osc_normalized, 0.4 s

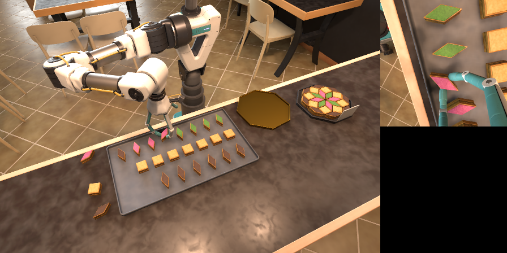R 398 -322 24, 0 0 -100, 71 -71 0, 103, tips 0 -138 177, 16 8 201, -16 8 201. Base. Camera 950 -452 721, -59 26 -77, 44 90 -4

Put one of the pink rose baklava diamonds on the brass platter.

[0.029, 0.056, 0.208, 0.002, 0.003, 0.056, -0.01, 0.000, 0.000, 0.000, 0.000, 0.000, 0.000, 0.000, 0.000, 0.000, 0.000, 0.000, 0.000]
